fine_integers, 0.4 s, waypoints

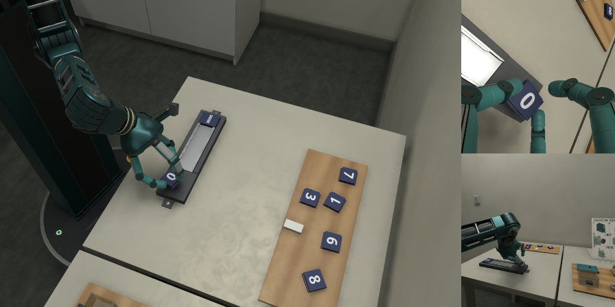R 382 -36 816, 65 -1 -76, 35 -89 31, 39, tips 0 -30 152, 20 12 151, -26 15 152. Camera 773 -390 1606, -32 49 -81, 83 55 0
38171,-3570,81647,27103,6625,10019,3903,0,-3029,15195,1999,1154,15091,-2604,1503,15212

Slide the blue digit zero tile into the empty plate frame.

38235,-3245,83061,27136,7337,10123,2488,0,-2681,15077,1974,1128,15079,-2071,1242,15066
